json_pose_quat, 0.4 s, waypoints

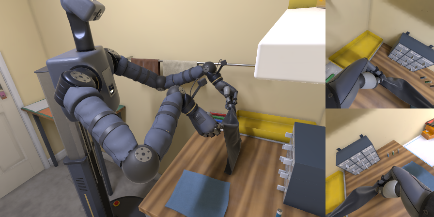R 561 -158 345, 62 46 -63, 30 -89 -35, 0, tips 15 42 125, 22 51 126, 5 47 125, -12 47 122, -28 49 109. L 668 20 346, -12 -76 -64, -93 -14 34, 0, tips 13 -47 123, 22 -52 126, 3 -52 126, -12 -47 122, -28 -49 109. Base. Camera 363 -815 768, -3 90 -44, 100 -1 -8
{"right": {"position": [0.561, -0.158, 0.345], "rotation": [0.226, -0.900, -0.074, -0.365], "gripper": 0.000, "thumb": [0.015, 0.042, 0.125], "index": [0.022, 0.051, 0.126], "middle": [0.005, 0.047, 0.125], "ring": [-0.012, 0.047, 0.122], "little": [-0.028, 0.049, 0.109]}, "left": {"position": [0.668, 0.020, 0.346], "rotation": [0.375, 0.730, -0.537, 0.194], "gripper": 0.000, "thumb": [0.013, -0.047, 0.123], "index": [0.022, -0.052, 0.126], "middle": [0.003, -0.052, 0.126], "ring": [-0.012, -0.047, 0.122], "little": [-0.028, -0.049, 0.109]}, "base": [0.000, 0.000, 0.000]}

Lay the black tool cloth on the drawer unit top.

{"right": {"position": [0.523, -0.135, 0.305], "rotation": [0.250, -0.907, -0.057, -0.335], "thumb": [0.021, 0.081, 0.102], "index": [0.018, 0.025, 0.113], "middle": [0.005, 0.036, 0.119]}, "left": {"position": [0.630, 0.043, 0.306], "rotation": [0.379, 0.745, -0.527, 0.154], "thumb": [0.021, -0.082, 0.101], "index": [0.018, -0.027, 0.113], "middle": [0.005, -0.039, 0.119], "ring": [-0.012, -0.048, 0.122], "little": [-0.028, -0.050, 0.109]}, "base": [0.000, 0.000, -0.001]}
